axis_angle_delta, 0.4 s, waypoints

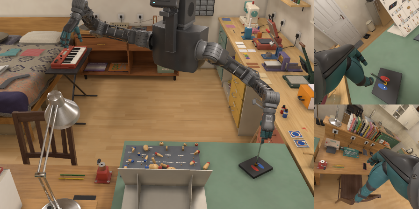R 477 -434 609, 0 0 -100, 100 0 0, 96, tips 15 -12 123, 21 106 124, 4 106 125, -13 107 122. L 272 659 215, 2 0 -100, -95 -30 -2, 25, tips 15 -20 124, 15 -77 125, 6 -43 74, -10 -40 66. Base. Camera 1622 820 1186, -73 -44 -52, -52 86 0

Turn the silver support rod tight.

right position: 0.0 0.0 0.0
left position: 0.1 0.0 -2.7; rotation: -0.03 0.02 1.00 4.7; gripper: 1.3; thumb: 0.0 -0.6 0.0; index: 0.1 1.0 0.0; middle: 0.0 0.0 0.0; ring: 0.0 0.0 0.0
